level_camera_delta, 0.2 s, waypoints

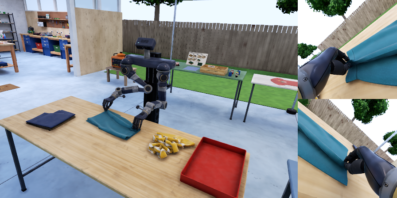R -373 790 1665, -26 87 -43, -45 -50 -74, 0, tips 17 48 121, 21 60 127, 3 54 125, -12 48 122, -27 50 109. L -77 792 1341, -26 86 -43, 44 50 74, 0, tips 19 -49 120, 22 -62 127, 3 -50 123, -12 -49 122, -28 -51 109. Base. Camera 1627, 2 37 93, 100 -4 0

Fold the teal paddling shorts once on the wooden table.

R502504503500500500500t504528483i498472488m502490495r500501500l500501500 L503502505t502474484i497530487m501504497r500500500l500499500 B500500500
